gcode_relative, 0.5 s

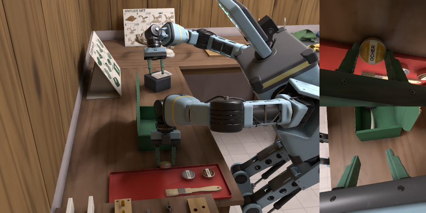R 580 -212 199, -11 66 -74, 99 15 -1, 48. L 535 272 27, -2 40 -92, -100 -7 -1, 46. Base. Camera 550 1204 791, 1 -87 -49, -100 -1 1

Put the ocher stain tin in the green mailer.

T2 G91 G1 X2.0 Y-28.1 Z64.8 A-1.9 B1.6 C-13.6 S36.5
